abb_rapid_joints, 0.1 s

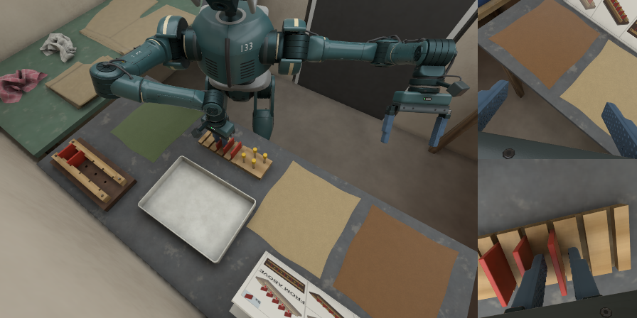R joints 106 19 -104 116 -79 76 -57, 336 -17 843, -1 0 -100, -47 -88 0, 27. L joints 132 97 -96 104 88 -84 7, 422 520 1050, 67 0 -74, 0 -100 0, 110. Torso joints 266. Base. Camera 815 136 1576, -49 -9 -87, -12 99 -4
T_ROB_R: MoveAbsJ [106.2,18.7,-103.8,116.2,-79.3,75.7,-57.4], vmax, fine, tool0;
T_ROB_R: g_MoveTo 26.8;
T_ROB_L: MoveAbsJ [132.1,96.8,-96.5,104.3,88.3,-83.6,7.4], vmax, fine, tool0;
T_ROB_L: g_MoveTo 110.0;
Set_torso [266.5];
Set_base [0.0,0.0,0.0];

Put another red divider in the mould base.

T_ROB_R: g_MoveTo 0.0;
